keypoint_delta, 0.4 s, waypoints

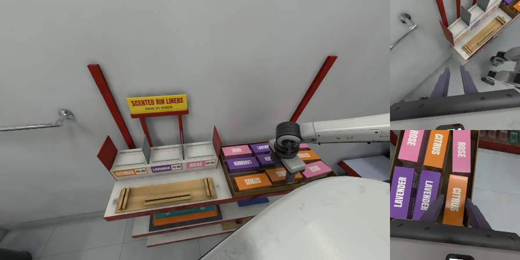R 377 506 299, 38 92 5, 14 0 -99, 63. L -449 211 98, 18 90 38, 90 0 -44, 30. Base. Head -30 41. Camera 565, 0 66 75, 100 0 0

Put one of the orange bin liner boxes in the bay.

R509521501499500501499500501 L500500500 B500500500 E501500
